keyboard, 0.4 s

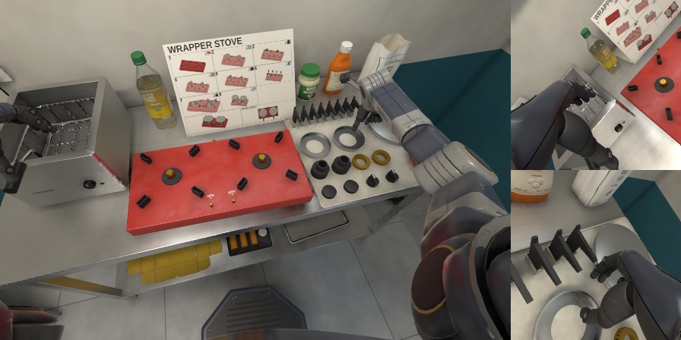R 375 619 591, -7 99 -7, 74 10 67, 50, tips 15 14 125, 24 78 126, 6 80 125, -10 40 66, -21 39 59. L -424 356 270, 0 100 0, -8 0 -100, 96, tips 15 12 123, 21 -106 124, 4 -106 125, -13 -107 122, -28 -104 102. Base. Head -7 57. Camera 666, 0 84 54, 100 0 0

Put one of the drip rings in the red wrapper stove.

R> f2 s1 x25 thumb 0 10 0 index 0 -8 0 middle 0 -8 0
